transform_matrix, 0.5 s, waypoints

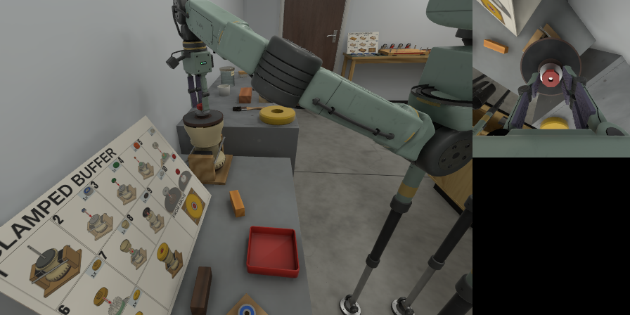R 755 -250 250, 0 0 -100, 60 -80 0, 40. Camera 620 438 470, 4 -85 -52, -100 -3 -4
matrix: 0.800 0.599 -0.002 0.755 0.599 -0.800 0.000 -0.250 -0.002 -0.002 -1.000 0.250; gripper: 0.040

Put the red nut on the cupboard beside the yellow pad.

matrix: 0.914 -0.406 -0.001 0.756 -0.406 -0.914 0.002 -0.249 -0.002 -0.001 -1.000 0.250
